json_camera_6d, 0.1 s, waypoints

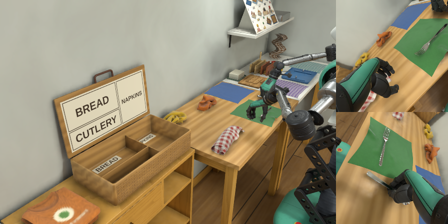R 657 -85 2077, 20 80 57, -83 45 -33, 0, tips 15 44 122, 21 53 125, 4 51 124, -12 55 121, -28 50 110. L 483 32 1722, 1 89 46, 62 36 -70, 35, tips 15 -22 124, 21 -72 125, 4 -72 125, -13 -73 122, -28 -74 109. Base. Camera 1712, 0 -89 -46
{"right": {"position": [0.657, -0.085, 2.077], "rotation": [0.515, 0.405, -0.755, -0.832, 0.447, -0.328], "gripper": 0.000, "thumb": [0.015, 0.044, 0.122], "index": [0.021, 0.053, 0.125], "middle": [0.004, 0.051, 0.124], "ring": [-0.012, 0.055, 0.121], "little": [-0.028, 0.050, 0.110]}, "left": {"position": [0.483, 0.032, 1.722], "rotation": [0.785, -0.289, 0.548, 0.619, 0.358, -0.699], "gripper": 0.035, "thumb": [0.015, -0.022, 0.124], "index": [0.021, -0.072, 0.125], "middle": [0.004, -0.072, 0.125], "ring": [-0.013, -0.073, 0.122], "little": [-0.028, -0.074, 0.109]}, "base": [0.000, 0.000, 0.000]}

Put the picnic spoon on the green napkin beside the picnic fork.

{"right": {"position": [0.657, -0.089, 2.075], "rotation": [0.516, 0.403, -0.756, -0.770, 0.606, -0.202], "gripper": 0.000, "thumb": [0.017, 0.055, 0.118], "index": [0.020, 0.045, 0.122], "middle": [0.004, 0.051, 0.123], "ring": [-0.013, 0.054, 0.121], "little": [-0.028, 0.051, 0.110]}, "left": {"position": [0.483, 0.032, 1.723], "rotation": [0.784, -0.294, 0.547, 0.621, 0.361, -0.696], "gripper": 0.034, "thumb": [0.015, -0.022, 0.124], "index": [0.021, -0.072, 0.125], "middle": [0.004, -0.072, 0.126], "ring": [-0.013, -0.072, 0.122], "little": [-0.028, -0.074, 0.109]}, "base": [0.000, -0.001, 0.000]}
